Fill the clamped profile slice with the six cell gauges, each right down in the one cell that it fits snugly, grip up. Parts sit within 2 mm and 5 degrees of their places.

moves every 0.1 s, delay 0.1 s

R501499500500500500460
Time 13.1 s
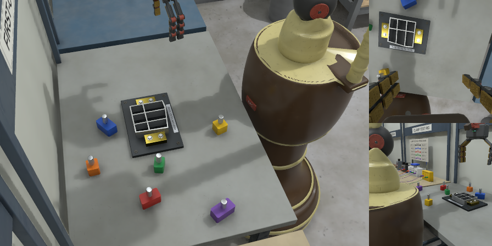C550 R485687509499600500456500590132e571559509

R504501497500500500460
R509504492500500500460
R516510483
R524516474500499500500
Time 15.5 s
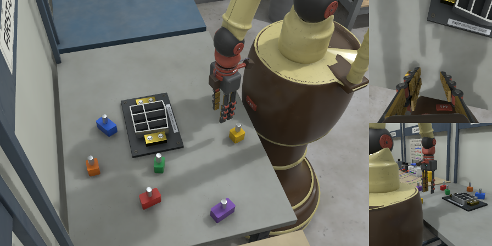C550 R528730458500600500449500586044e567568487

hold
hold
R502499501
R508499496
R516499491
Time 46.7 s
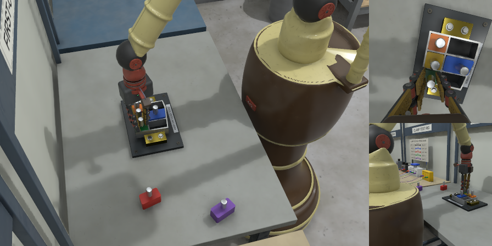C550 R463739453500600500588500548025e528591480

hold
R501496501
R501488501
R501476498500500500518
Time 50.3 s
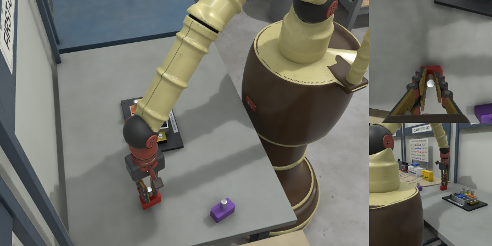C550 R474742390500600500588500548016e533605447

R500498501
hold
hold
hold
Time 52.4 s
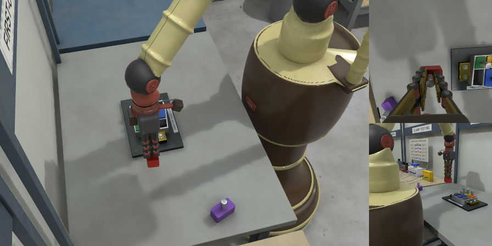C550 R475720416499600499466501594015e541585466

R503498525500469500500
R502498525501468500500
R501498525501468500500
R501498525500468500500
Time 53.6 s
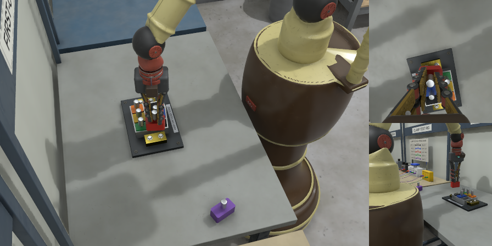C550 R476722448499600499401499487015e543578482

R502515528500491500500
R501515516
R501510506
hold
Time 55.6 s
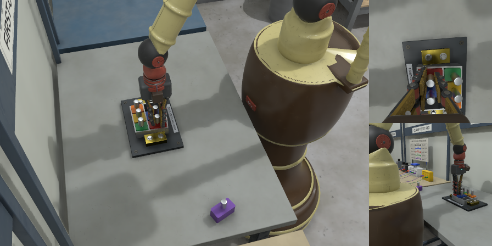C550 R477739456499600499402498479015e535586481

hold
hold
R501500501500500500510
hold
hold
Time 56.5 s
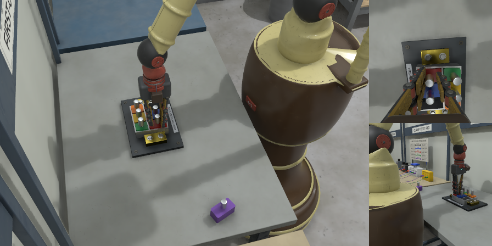C550 R476739456499600500402499479025e535586481

R502489502
R502476499500500500518
R504464495
R512464484
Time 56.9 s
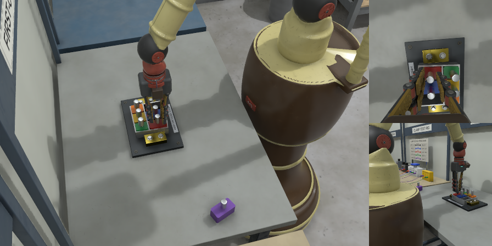C550 R477730455499600500402499479026e540581483

R524476468500498500500
R531488455500497499500
R532495450500497499500
R533498450500497499500
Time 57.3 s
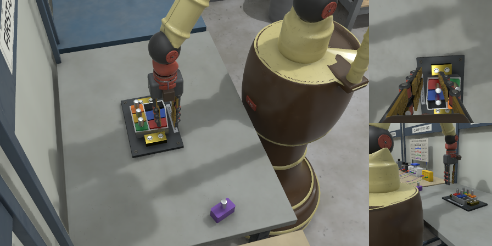C550 R488724438499600500403499476044e549577477

R534499451500497499500
R534499452499497499500
R533499452499497499500
R533499452499496499500
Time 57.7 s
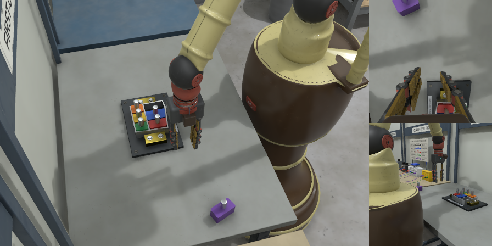C550 R502724417499600501404499472044e555578467

R533499451499496499500
R534500451499497499500
R534501451499497499500
R531504454499497499500
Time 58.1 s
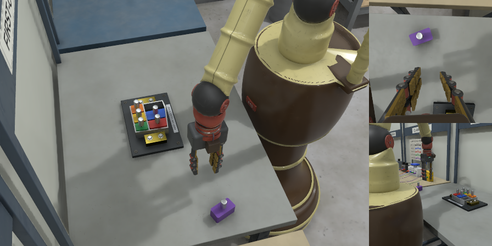C550 R516724396500600501406500467044e560581456

R528508460
R522512470499499500500
R513514482499499500500
R506511492
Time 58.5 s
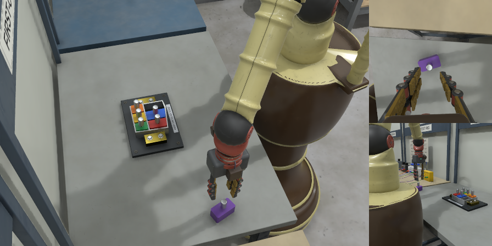C550 R526729382499600501406500465044e563586447

R502505499
R501500501
hold
hold
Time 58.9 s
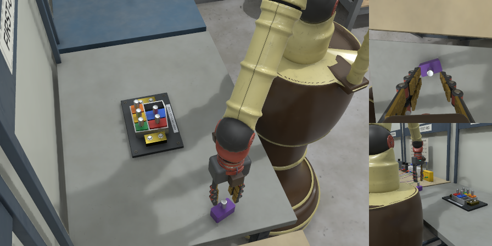C550 R526731381500600500406500465044e563587446

R501505499
R501511498499500500500
R502518498
R501520499499500500486
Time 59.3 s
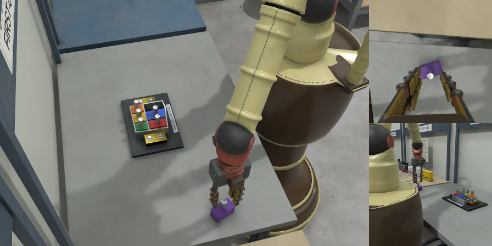C550 R526735380500600500406500465044e562590443

R501517500
R500512501
R501505502
hold
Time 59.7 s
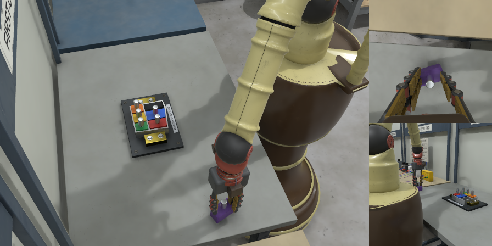C550 R526741380500600499406500465042e560593441

hold
R501499501500500500465
R500499501
hold
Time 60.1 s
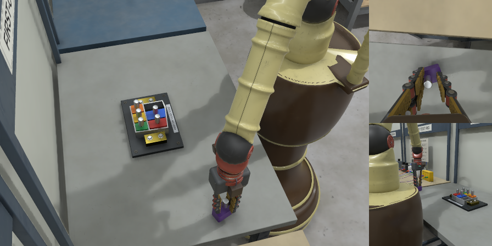C550 R527742380500600499406500465021e561593441

hold
hold
hold
hold
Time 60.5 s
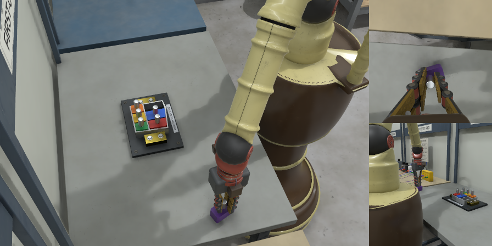C550 R526742380500600499406500465016e560594441

hold
hold
hold
R501490501
R501479501
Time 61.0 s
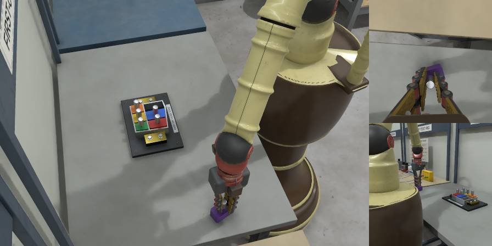C550 R527741380500600500406500465016e561593441

R500463501
R500453503
R497444505
R493444513501501499500
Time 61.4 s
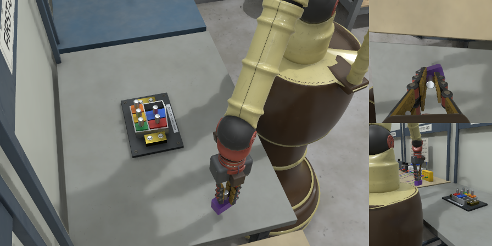C550 R526723381500600499406499465016e565583449

R483459528501504499500
R475478544500506500500
R470493554500506500500
R470496555501506500500
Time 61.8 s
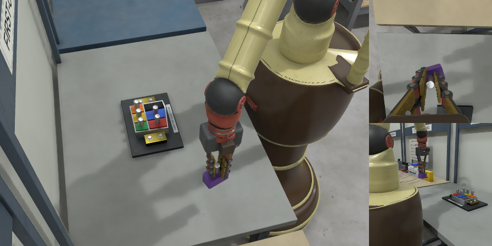C550 R517712396500600498404500471016e564575462

R470498555501507500500
R470498555501507501500
R470498555501507501500
R471498555501507501500
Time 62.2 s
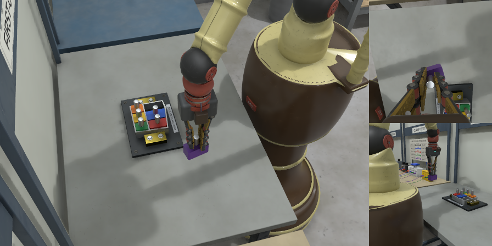C550 R504712419500600498402500481016e560572473

R471499555501507500500
R469498555501507500500
R469498555502507501500
R470499555502507501500
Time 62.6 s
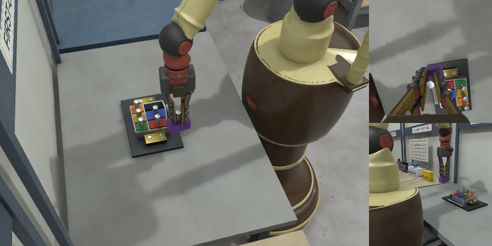C550 R491712442501600499400500491016e556571483

R470499555501507501500
R469499555501506501500
R469500555501505501500
R472505552501504500500
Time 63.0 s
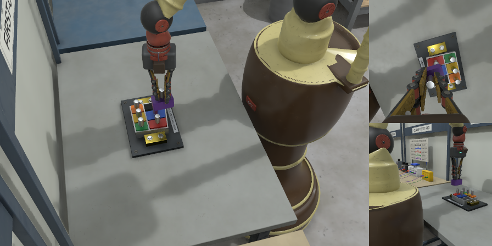C550 R478713464500600499400500500016e550572491

R480520537
R489534520
R497535507
R500524501
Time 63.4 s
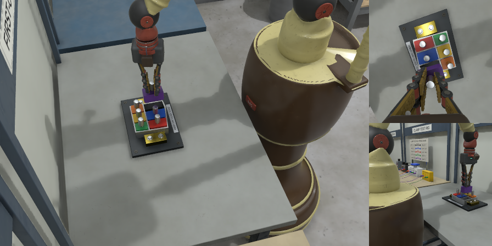C550 R472725475501600500400501502016e540578493

R502511500
hold
hold
hold
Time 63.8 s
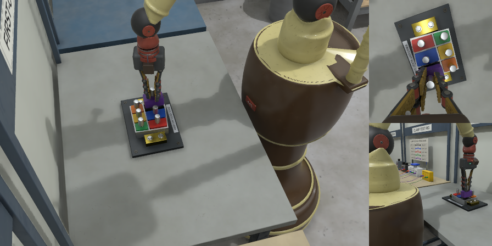C550 R473728475500600500400500501016e539579493

hold
hold
hold
R501498499
hold
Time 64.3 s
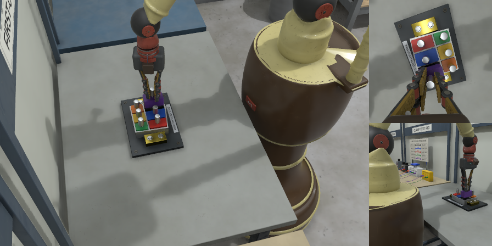C550 R472728475500600500400500501016e539579493

hold
hold
R501503502
R501508502500500501500
